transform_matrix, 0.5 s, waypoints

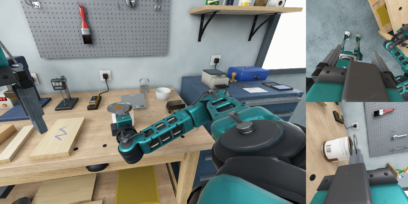R 491 -395 1023, 83 -56 0, 0 0 100, 2. L 341 -61 1206, 0 0 -100, 0 -100 0, 94. Camera 93 -74 1336, 52 -72 -46, -81 -58 0
right matrix: 0.560 -0.003 0.829 0.491 0.829 -0.003 -0.560 -0.395 0.004 1.000 0.000 1.023; gripper: 0.002
left matrix: 1.000 0.000 0.000 0.341 0.000 -1.000 0.000 -0.061 0.000 0.000 -1.000 1.206; gripper: 0.094

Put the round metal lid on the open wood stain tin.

right matrix: 0.605 -0.002 0.796 0.503 0.796 -0.002 -0.605 -0.424 0.003 1.000 0.000 1.020; gripper: 0.000
left matrix: 1.000 0.000 0.000 0.341 0.000 -1.000 0.000 -0.061 0.000 0.000 -1.000 1.205
